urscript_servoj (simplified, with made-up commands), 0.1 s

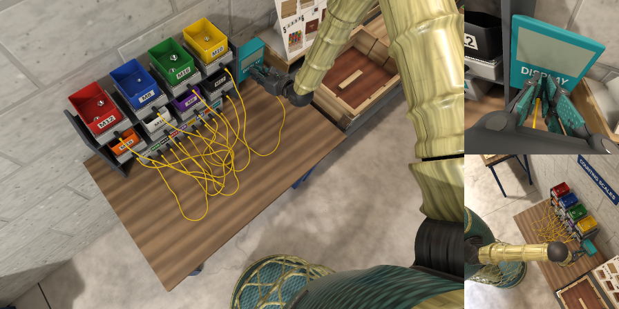R joints 113 36 -8 107 -29 66 -5, 751 -541 144, 93 -9 -35, -10 -100 0, 13. Torso joints 774. Camera 306 33 984, 29 -28 -92, -72 -70 -2
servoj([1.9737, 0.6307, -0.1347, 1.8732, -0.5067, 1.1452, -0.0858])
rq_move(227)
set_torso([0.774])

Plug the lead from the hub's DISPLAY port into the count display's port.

servoj([1.9746, 0.6312, -0.1357, 1.8749, -0.5051, 1.1468, -0.0871])
rq_move(165)
